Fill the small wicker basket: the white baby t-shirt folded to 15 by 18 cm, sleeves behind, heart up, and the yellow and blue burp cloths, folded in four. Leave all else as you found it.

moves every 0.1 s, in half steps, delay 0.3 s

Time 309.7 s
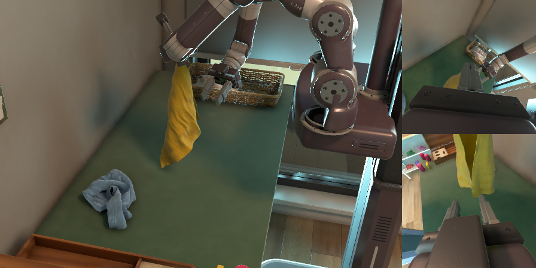C532 R509699614454548425415500552047e552605646 L483646593495545589594472519001e537576528

hold
hold
hold
hold
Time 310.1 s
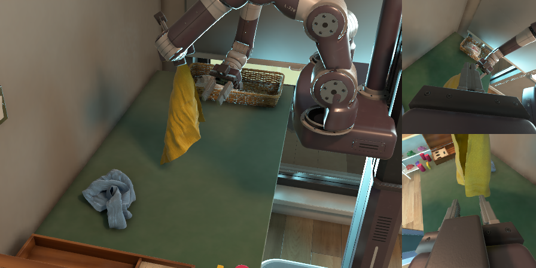C532 R510699614454547425415500552047e552605647 L485646593505544590596472508001e534578528

hold
hold
hold
hold
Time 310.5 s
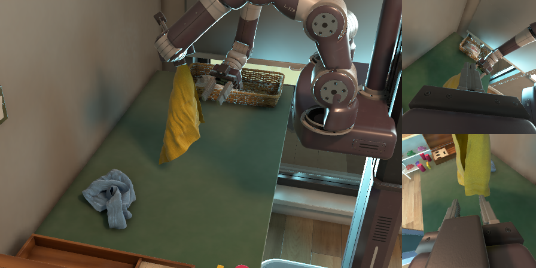C532 R510699614454547425415500552047e552605647 L485646593505544590596472508001e534578528

hold
hold
hold
hold
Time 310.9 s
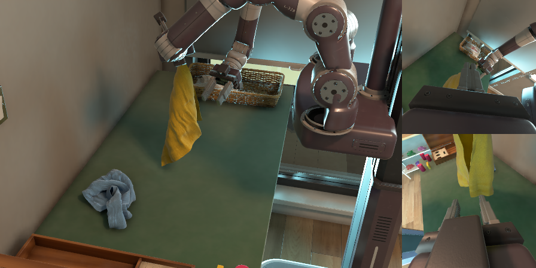C532 R510699614454547425415500552047e552605647 L485646593505544590596472508001e534578528

hold
hold
hold
hold
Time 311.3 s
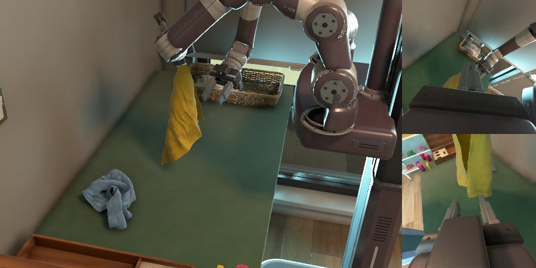C532 R510699614454547425415500552047e552605647 L485646593505544590596472508001e534578528

hold
hold
hold
hold
